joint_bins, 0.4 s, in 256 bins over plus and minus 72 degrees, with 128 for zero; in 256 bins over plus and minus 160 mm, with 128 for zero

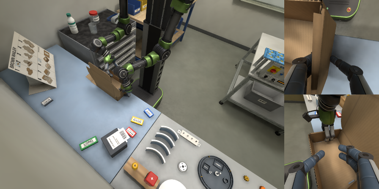R joints -5 -6 106 51 -109 13, 441 -17 977, 39 67 -63, 92 -31 24, 33, tips 0 -26 145, 12 25 147, -12 25 147. L joints -17 6 87 -26 -101 -73, 481 114 868, 1 -23 -97, -5 97 -23, 6, tips 0 3 144, 12 -19 146, -12 -21 145. Torso joints 750. Base. Camera 895 521 1711, -49 -29 -82, -59 80 7

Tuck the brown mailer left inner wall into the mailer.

119 128 129 104 133 85 68 128 128 128 128 128 128 128 128 128 128 128 128 128 128 128 0 128 128 128 128 128 128 128 128 128 128 128 128 128
